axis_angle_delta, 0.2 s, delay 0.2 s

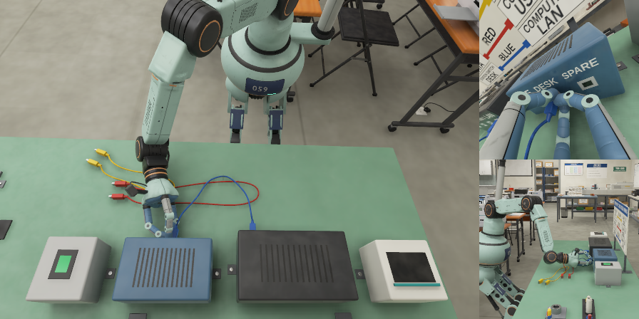R 625 -288 48, 95 27 -14, -1 -42 -91, 0, tips 0 -10 144, -2 0 137, -1 11 142. Base. Camera 806 -148 713, -53 6 -85, 2 100 6

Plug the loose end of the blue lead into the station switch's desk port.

position: 0.1 0.1 -0.1; rotation: 0.24 0.83 0.50 0.2; gripper: 0.9; thumb: 0.0 -0.7 0.3; index: 1.4 0.7 1.0; middle: -0.4 -0.8 0.5
base: 0.0 0.0 0.0
